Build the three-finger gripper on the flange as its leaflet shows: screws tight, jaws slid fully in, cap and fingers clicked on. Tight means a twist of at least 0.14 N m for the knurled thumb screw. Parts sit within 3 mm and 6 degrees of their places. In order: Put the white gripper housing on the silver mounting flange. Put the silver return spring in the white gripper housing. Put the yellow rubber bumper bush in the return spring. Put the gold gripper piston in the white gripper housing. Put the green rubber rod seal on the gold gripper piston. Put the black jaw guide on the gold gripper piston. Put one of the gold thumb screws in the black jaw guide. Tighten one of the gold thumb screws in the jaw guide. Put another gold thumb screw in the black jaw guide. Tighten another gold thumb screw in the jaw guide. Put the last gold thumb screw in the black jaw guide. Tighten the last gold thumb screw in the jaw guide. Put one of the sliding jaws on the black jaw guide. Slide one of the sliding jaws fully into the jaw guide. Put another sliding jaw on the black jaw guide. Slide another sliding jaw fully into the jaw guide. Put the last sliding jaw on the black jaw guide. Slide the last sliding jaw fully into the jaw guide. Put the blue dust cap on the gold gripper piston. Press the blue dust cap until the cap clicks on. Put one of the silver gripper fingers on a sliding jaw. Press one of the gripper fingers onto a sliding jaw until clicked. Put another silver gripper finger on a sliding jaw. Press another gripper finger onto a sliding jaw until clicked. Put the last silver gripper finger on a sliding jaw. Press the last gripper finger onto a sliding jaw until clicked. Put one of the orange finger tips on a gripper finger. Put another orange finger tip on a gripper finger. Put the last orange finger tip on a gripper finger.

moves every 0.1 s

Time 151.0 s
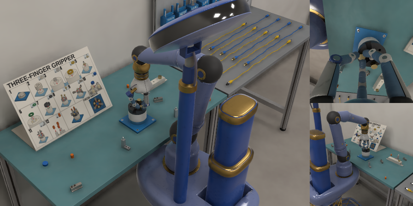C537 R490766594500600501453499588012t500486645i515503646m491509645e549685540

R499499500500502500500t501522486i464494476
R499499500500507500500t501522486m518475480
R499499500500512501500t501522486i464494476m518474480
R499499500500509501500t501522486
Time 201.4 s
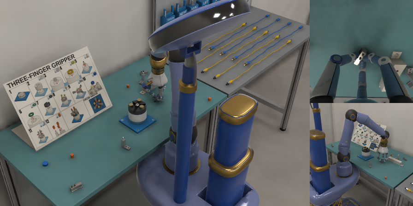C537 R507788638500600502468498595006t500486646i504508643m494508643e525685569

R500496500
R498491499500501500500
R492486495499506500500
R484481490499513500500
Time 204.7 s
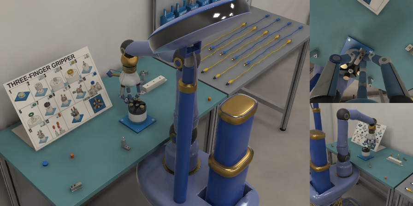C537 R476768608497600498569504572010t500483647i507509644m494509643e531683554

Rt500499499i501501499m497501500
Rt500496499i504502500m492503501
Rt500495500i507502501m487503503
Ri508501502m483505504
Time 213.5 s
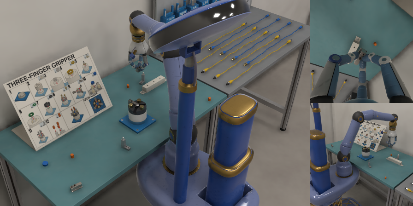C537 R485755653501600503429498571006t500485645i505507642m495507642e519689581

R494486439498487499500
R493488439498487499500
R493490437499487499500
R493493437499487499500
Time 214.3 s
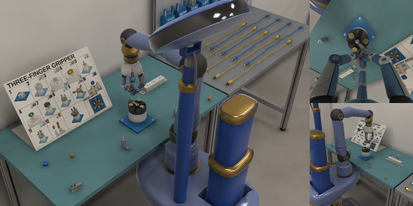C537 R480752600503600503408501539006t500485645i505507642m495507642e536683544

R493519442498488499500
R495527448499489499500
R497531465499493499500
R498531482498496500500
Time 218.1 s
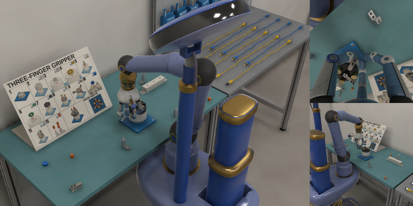C537 R476768580500600501403499525015t500481645i509510642m490510643e543685536

R491502507t500498501i506501503m495501502
R499501510i507501504m493501503
R503500510t500498501i506501503m494501503
R503499510
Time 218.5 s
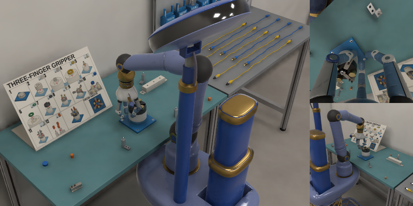C537 R475769583499600501403499525024t500479646i516511646m484511646e540684539

R502499508m498500500
R501500506
hold
R501500501
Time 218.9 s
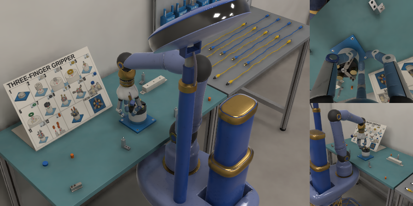C537 R475769586499600501403499525026t500479646i517511646m482511646e539684540

hold
hold
R499499498
R499499496
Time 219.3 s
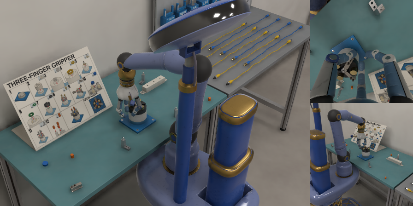C537 R475769585499600501403499525026t500479646i517511646m482511646e539684539

R499498497i501500500
R499498498
Ri501500500m499500500
R500499499t500499500
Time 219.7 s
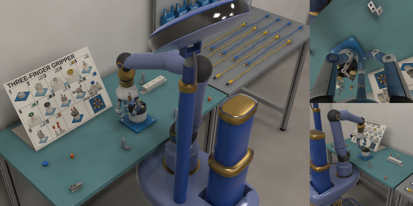C537 R475768584499600501403499525027t500479646i518511646m482511646e540684539

Ri501500500
hold
R500498500m499500500
R500487500
R499476499500498500500t500497500i503502500m497502500
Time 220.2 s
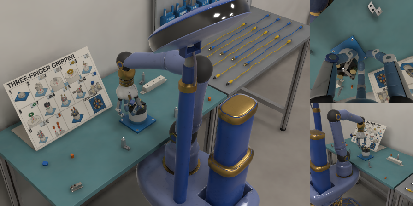C537 R475766584499600501403499525028t500478646i519511646m481511646e540684538

R496479492500493500500e502501494
R491488483500486500500
R484495470500475500500m499501501
R478500459500465500500
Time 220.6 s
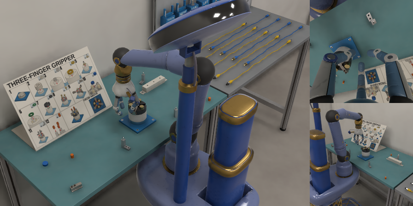C537 R471759577499600501400499503034t500475647i521513646m478513646e542684537

R474504451500459500500
R472506448499457500500
R471508447499456500500
R471510447499456500500
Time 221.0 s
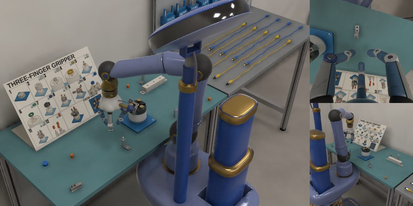C537 R460762555499600502417500444035t500475646i522513646m478513647e539683542

R472511446499455500500
R472512447499455500500
R471513447499456501500
R471514447498456501500
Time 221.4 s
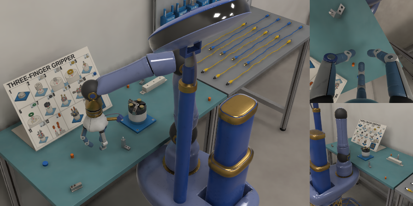C537 R448767531500600502470501405035t500475646i522513646m478513647e524683550

R472515447498456501500
R472516448499457501500
R474518452499460501500
R477519458499465500500
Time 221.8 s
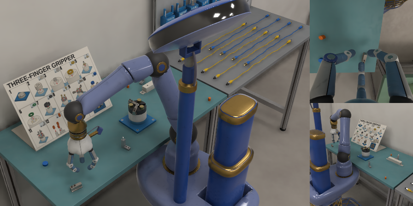C537 R436773509500600500532501405035t500475646i522513646m478513647e501688553

R484518469499474501500
R489515480499484501500
R495510491499492501500
R498506498
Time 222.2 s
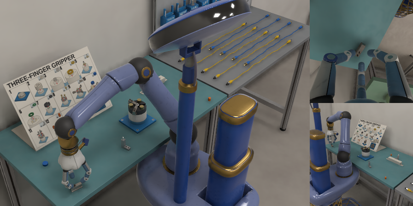C537 R431780499500600500557500418035t500475646i522513646m478513647e490694551

hold
R500501500
hold
hold
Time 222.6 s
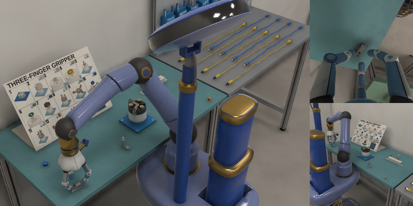C537 R431780499499600499557500418035t500475646i522513646m478513647e489694551

R500506500
R500512500
R500513500
R500511501
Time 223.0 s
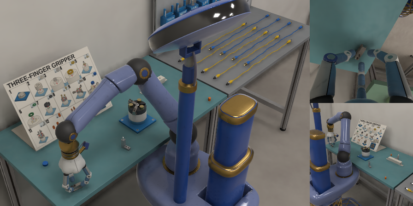C537 R431784499499600499557500418035t500475646i522513646m478513647e488695551

R500509501
R500507500
R500504499
hold
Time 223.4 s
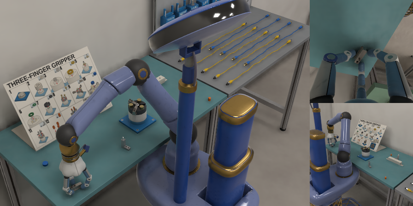C537 R431787499499600499557500418035t500475646i522513646m478513647e487696551

hold
Rt500503500i499499500m503498500
Rt500508500i494496500m508495500
Rt500512500i491494500m511493500
Rt500510500i490494500m505497499
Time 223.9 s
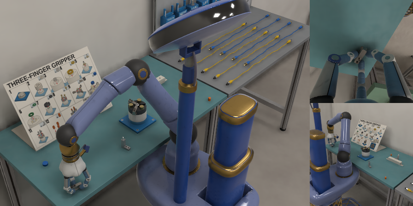C537 R431787499499600499557500418019t500483647i516510647m485509648e487696551

Rt500505500i496498500m505497499
Rt500499499i495496499m500499499
Rt500512494i489491493m514490493
Rt500521488i478485484m524484483
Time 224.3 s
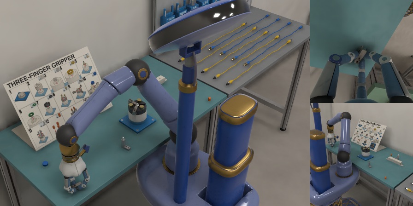C537 R431787499499600499557500418012t500484647i510508646m490508646e487696551

Rt500529482i472482476m531480474
Rt500528483m525482478
Rm522482480
Ri477483479m523482478
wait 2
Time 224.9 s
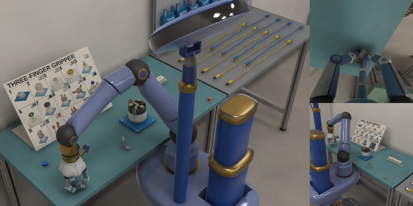C537 R431787499499600499557500418006t500486646i506507643m496508643e487696551

R500496501m523482479
R501491502501501500500
R505485508500507500500i477483480
R510481518500516500500
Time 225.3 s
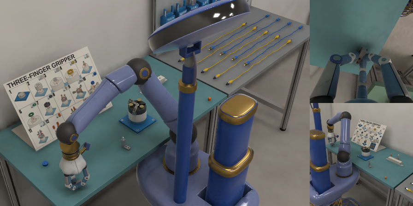C537 R432784500499600500554500416006t500486646i506507643m496508643e490694552

R518478533500528500500t500526484
R524477543500538500500
R529476550499544500500
R531478552499547499500
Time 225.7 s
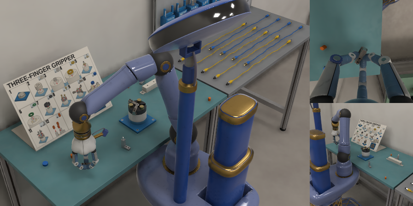C537 R441775518498600499504499400006t500486646i506507643m496508643e511685553

R533480553500549498500
R533482553500549498500
R534483554500550498500
R535484554500550498500
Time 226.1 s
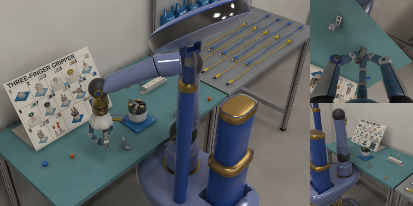C537 R455767541498600498436498423006t500486646i506507643m496508643e535683545

R536485553500549498500
R537486552499550498500
R536488551499550498500e515507476
R537490551500549497500
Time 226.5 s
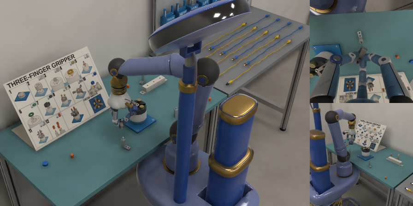C537 R470761563498600497401497486006t500486646i506507643m496508643e546686535

R538491551500549497500
R539493551500549497500m522482480
R540496551500550497500
R540499550500550497500i478483481
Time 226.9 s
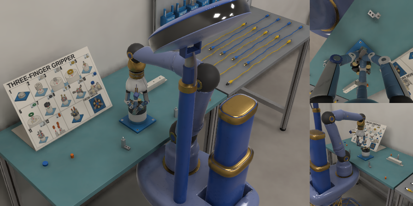C537 R487758585498600496417500556006t500486646i506507643m496508643e544687530

R539504548499548497500
R537511543499544497500
R528519531500532497500
R516523519501520498500
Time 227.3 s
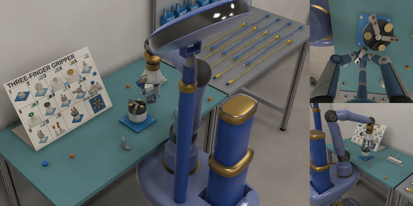C537 R501763603498600495465504594006t500486646i506507643m496508643e538685534

R503518508501509498500
R495510501501503499500
R494504499
hold
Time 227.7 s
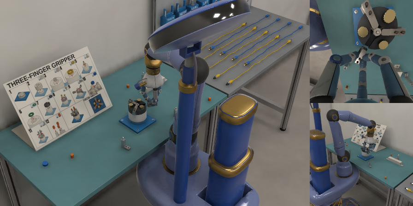C537 R501768604499600496473504596006t500486646i506507643m496508643e537684537

R500500500
hold
hold
R499499499501503500500
R499499499501505501500
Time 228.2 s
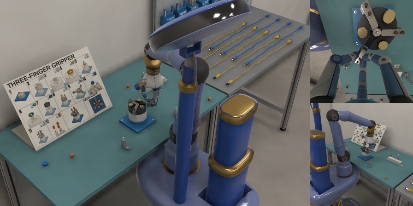C537 R501768604499600497475503597006t500486646i506507643m496508643e537684536

R497500499
R496500499500501500500
R496499499
R497499499
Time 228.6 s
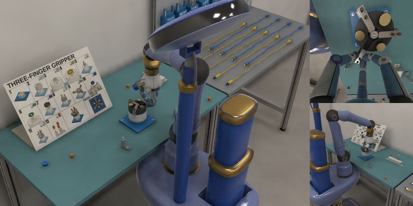C537 R499768604498600497478502597006t500486646i506507643m496508643e537684536

hold
hold
hold
R496500499
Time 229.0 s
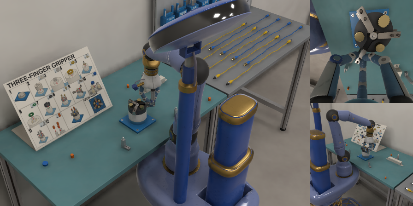C537 R499768603498600497478502597006t500486646i506507643m496508643e537684536

R492501498t500520489i483487486m517486486
R494500498t500507497i494495496m506495496
Rt500499500i501500500m499500500
Rt500499500i501501500m499501500
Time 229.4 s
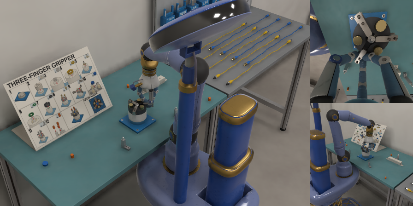C537 R497768603498600497478502597009t500483647i506508643m494508644e537684537

Rt500499499i502501500m499501499
Rt500499499i503501500m499501499
Rt500495499i507502501m495503500
Rt500494500i512503503m492502502
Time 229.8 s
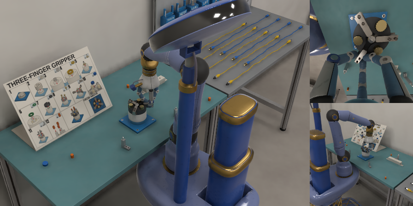C537 R497768603498600497478502597015t500480646i507509643m491510644e537684536

Rt500496500i515504504m491501502
Rt500499500i517504504m493500502
Rt500501500i518504504m495500501
R499499501i520504505m497500501
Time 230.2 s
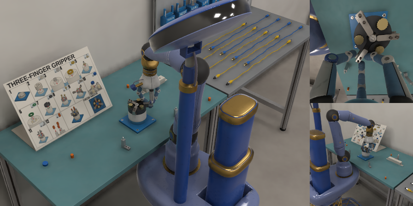C537 R498768603498600497478502597023t500478646i511510643m482511646e537684536

R502498501i521504506
R512499504502498499500i522504506
R519500507504496498500i521503505
R513502512
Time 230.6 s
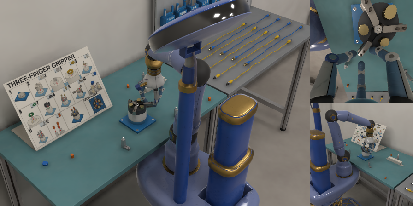C537 R503768605499600500475499597036t500478646i532513649m481511646e537685534

R503503515501498499500i499499500
R495503511i489498498
R491501501i486497497
R490499497i490498498
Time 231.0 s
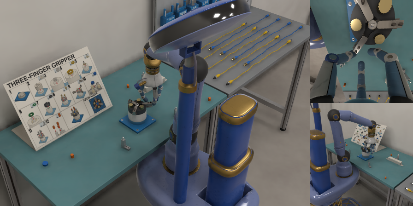C537 R501769608500600501473499596030t500478646i523512647m481511646e536684538

R491499498
R492500498
R494500498
R497500499
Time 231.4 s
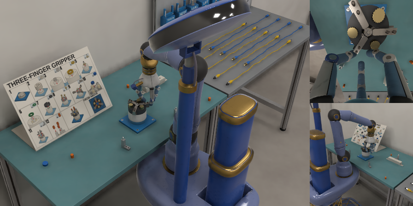C537 R498769607500600501473499596028t500478646i520511647m481511646e536684539

hold
hold
R502500501
R504499501t500499501
R504498501
